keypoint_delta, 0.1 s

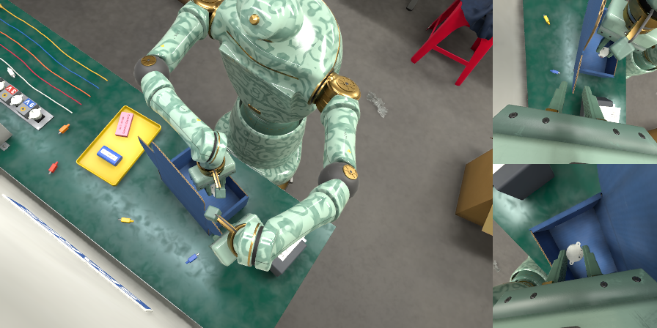R 0 965 329, 8 99 -14, -87 1 -50, 30. L 26 844 176, -26 92 29, 75 1 66, 30. Base. Camera 1078, 8 92 39, 100 -9 0

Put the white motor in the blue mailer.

R507541484494500497503499502 L499500500501500501501500501 B500500500
